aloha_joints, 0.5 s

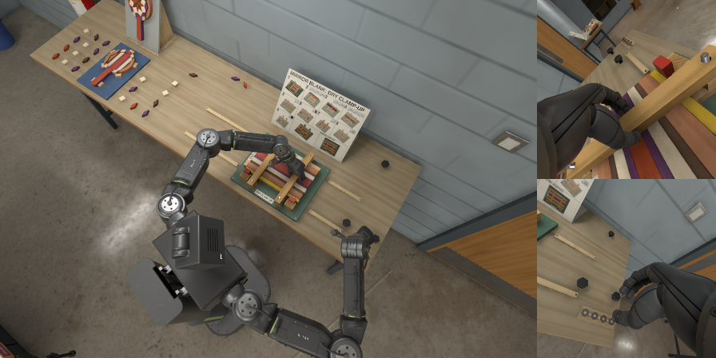R joints 88 69 -73 114 70 -78 46, 523 -290 231, -1 0 -100, 100 0 -1, 27, tips 12 20 104, 20 59 105, 5 59 105, -8 34 56, -18 33 50. L joints 82 35 -92 79 108 -52 -40, 576 85 77, 0 1 -100, -25 97 1, 29, tips 13 -19 104, 20 -60 105, 5 -60 105, -9 -36 47, -18 -35 43. Torso joints 732. Base. Camera 119 -260 1355, 26 30 -92, 75 -66 0
[1.436, 0.613, -1.602, 1.384, 1.878, -0.916, -0.699, 0.36, 0.013, -0.019, 0.104, 0.020, -0.060, 0.105, 0.005, -0.060, 0.105, -0.009, -0.036, 0.047, -0.018, -0.035, 0.043, 1.542, 1.198, -1.280, 1.995, 1.214, -1.362, 0.800, 0.33, 0.012, 0.020, 0.104, 0.020, 0.059, 0.105, 0.005, 0.059, 0.105, -0.008, 0.034, 0.056, -0.018, 0.033, 0.050, 0.732, 0.000, 0.000, 0.000]

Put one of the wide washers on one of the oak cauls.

[1.436, 0.613, -1.602, 1.384, 1.878, -0.916, -0.699, 0.48, 0.013, -0.014, 0.104, 0.020, -0.064, 0.105, 0.006, -0.065, 0.105, -0.009, -0.035, 0.051, -0.018, -0.034, 0.046, 1.542, 1.198, -1.280, 1.995, 1.214, -1.362, 0.800, 0.33, 0.013, 0.020, 0.104, 0.020, 0.059, 0.105, 0.005, 0.059, 0.105, -0.008, 0.034, 0.056, -0.018, 0.033, 0.050, 0.732, 0.000, 0.000, 0.000]
